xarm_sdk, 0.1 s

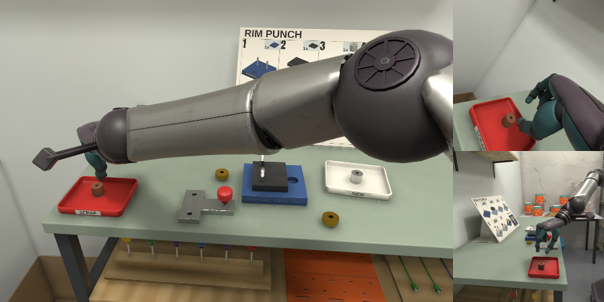R 550 677 79, 27 30 -91, 61 68 41, 18, tips 15 24 124, 16 69 125, 7 44 65, -10 41 58, -22 42 52. Camera 57 288 444, 84 21 -50, 24 -97 -1
arm.set_servo_cartesian([550.0, 677.4, 78.5, 156.1, -0.1, 137.9])
arm.set_gripper_position(160)
arm.move_thumb(15.0, 23.6, 123.6)
arm.move_index(15.7, 69.0, 124.6)
arm.move_middle(6.7, 44.3, 65.3)
arm.move_ring(-9.9, 41.0, 57.8)
arm.move_little(-21.9, 41.5, 52.1)

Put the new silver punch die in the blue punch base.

arm.set_servo_cartesian([568.6, 619.8, 100.4, 159.0, 0.1, 133.6])
arm.set_gripper_position(186)
arm.move_thumb(15.1, 21.0, 124.6)
arm.move_index(14.7, 71.5, 125.7)
arm.move_middle(6.7, 43.3, 71.8)
arm.move_ring(-10.0, 41.0, 62.0)
arm.move_little(-20.9, 39.0, 56.6)
